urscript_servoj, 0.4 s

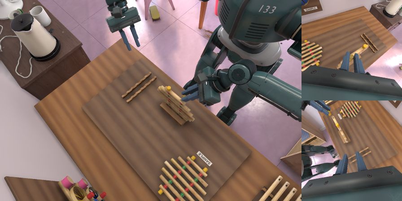R joints 108 74 -94 113 -61 71 -34, 427 -237 1115, 18 54 -82, 95 -31 0, 25. L joints 100 44 -96 131 -118 55 53, 427 32 1065, 49 -49 -72, -71 -70 0, 14. Torso joints 421. Base. Camera 679 217 1721, -21 -36 -91, -72 68 -10
servoj([1.8925, 1.2949, -1.6449, 1.9682, -1.0671, 1.2361, -0.5959]) # right
rq_move(197) # right
servoj([1.7380, 0.7748, -1.6765, 2.2806, -2.0636, 0.9542, 0.9188]) # left
rq_move(224) # left
set_torso([0.421])
set_base([0.000, 0.000, 0.0000])

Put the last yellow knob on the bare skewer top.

servoj([1.6967, 0.7373, -1.6874, 2.2466, -2.1187, 0.9451, 0.9351]) # left
rq_move(255) # left
set_base([0.000, 0.000, -0.0001])
